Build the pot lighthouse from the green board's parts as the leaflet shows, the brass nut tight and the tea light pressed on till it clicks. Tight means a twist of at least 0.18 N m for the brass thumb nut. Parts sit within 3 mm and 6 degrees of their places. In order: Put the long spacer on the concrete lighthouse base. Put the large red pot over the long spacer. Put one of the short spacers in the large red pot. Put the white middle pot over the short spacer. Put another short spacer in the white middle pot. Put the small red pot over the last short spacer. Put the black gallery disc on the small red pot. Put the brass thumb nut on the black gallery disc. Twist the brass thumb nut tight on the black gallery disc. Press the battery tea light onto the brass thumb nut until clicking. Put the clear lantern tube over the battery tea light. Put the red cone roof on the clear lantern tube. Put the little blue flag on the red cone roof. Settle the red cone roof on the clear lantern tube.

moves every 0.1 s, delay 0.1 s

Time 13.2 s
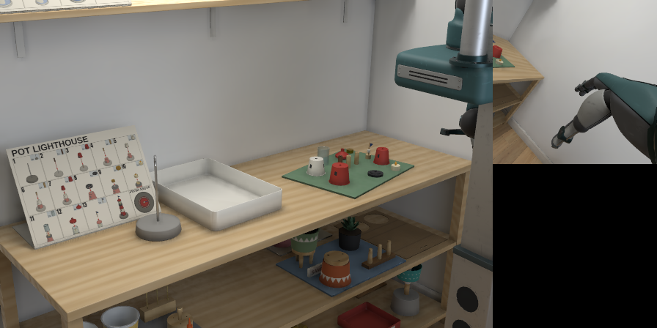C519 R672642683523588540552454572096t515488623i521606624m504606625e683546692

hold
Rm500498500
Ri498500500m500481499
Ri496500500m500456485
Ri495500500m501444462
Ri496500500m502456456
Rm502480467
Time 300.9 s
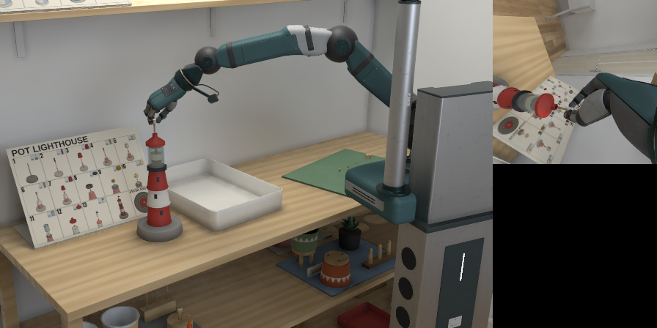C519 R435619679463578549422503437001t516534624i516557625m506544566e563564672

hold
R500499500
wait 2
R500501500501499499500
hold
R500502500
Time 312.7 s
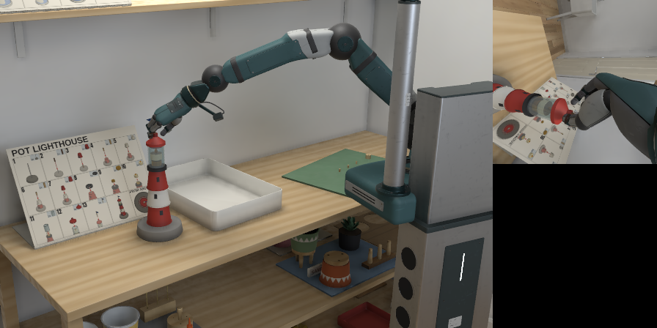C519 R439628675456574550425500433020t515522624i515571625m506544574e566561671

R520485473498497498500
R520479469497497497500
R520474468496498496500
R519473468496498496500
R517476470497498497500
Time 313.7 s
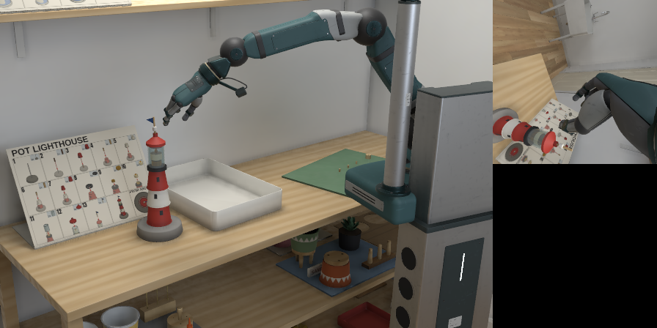C519 R454610650459582540430500428032t515514624i515579626m506544574e580551665

hold
R500500500500500500500
hold
hold
hold
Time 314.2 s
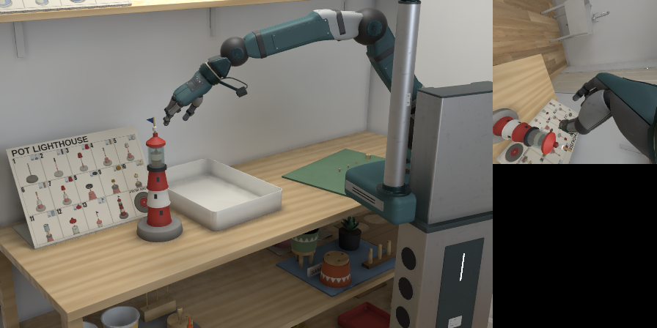C519 R454610650459582540430500428032t515514624i515579626m506544574e580551665

hold
hold
hold
hold
hold
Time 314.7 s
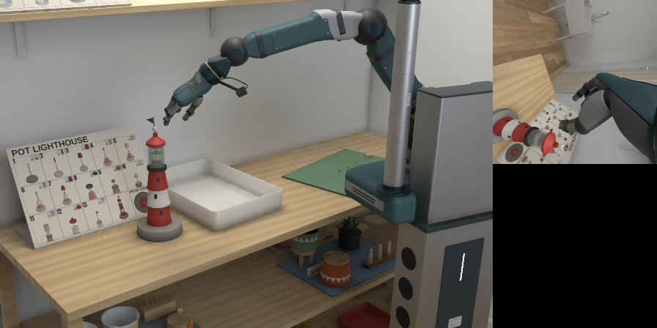C519 R454610650459582540430500428032t515514624i515579626m506544574e580551665

done
